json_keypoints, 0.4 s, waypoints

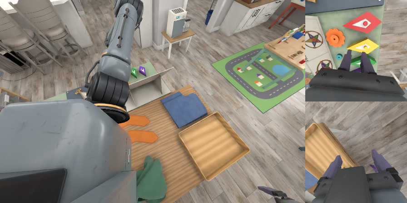R 628 -158 221, 14 2 -99, -2 -100 -2, 94. L -37 724 107, 0 0 -100, -13 99 0, 30. Base. Head 86 63. Camera 165 63 781, 3 45 -89, 100 -7 0
{"right": {"points": [611.0, -160.2, 340.1, 629.4, -101.3, 222.4, 627.2, -215.2, 220.2]}, "left": {"points": [-37.1, 724.9, 226.7, -39.8, 749.1, 106.6, -33.6, 699.9, 106.8]}, "base": [0.0, 0.0, 0.000], "head": [1.499, 1.099]}

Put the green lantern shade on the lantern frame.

{"right": {"points": [611.0, -160.3, 340.2, 629.4, -101.3, 222.6, 627.2, -215.3, 220.3]}, "left": {"points": [29.7, 788.5, 203.5, 25.9, 813.8, 83.7, 32.5, 764.7, 83.4]}}
